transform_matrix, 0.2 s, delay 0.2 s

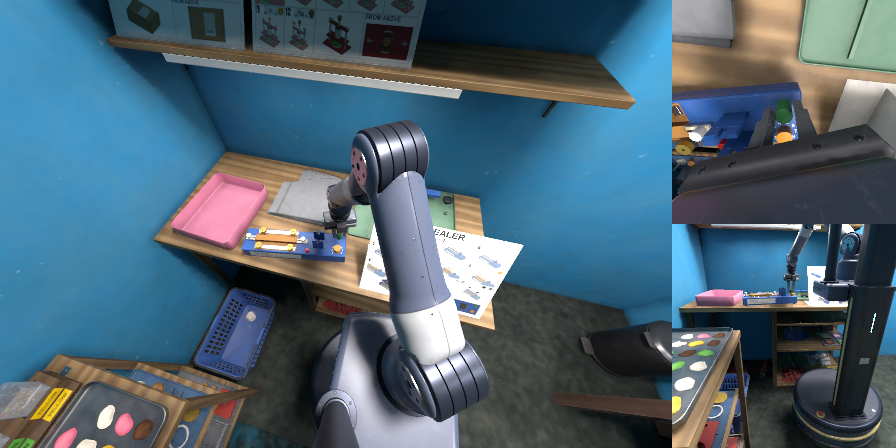R 449 267 872, 1 0 -100, 37 -93 0, 29. Base. Head 14 56. Camera 10 172 1605, 54 13 -83, 24 -97 0
matrix: 0.930 0.368 0.006 0.449 0.368 -0.930 -0.001 0.267 0.005 0.003 -1.000 0.872; gripper: 0.029
base: 0.000 0.000 0.000
head: 0.245 0.977

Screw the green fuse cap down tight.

matrix: 0.985 -0.171 0.002 0.449 -0.171 -0.985 0.003 0.267 0.002 -0.003 -1.000 0.873; gripper: 0.000
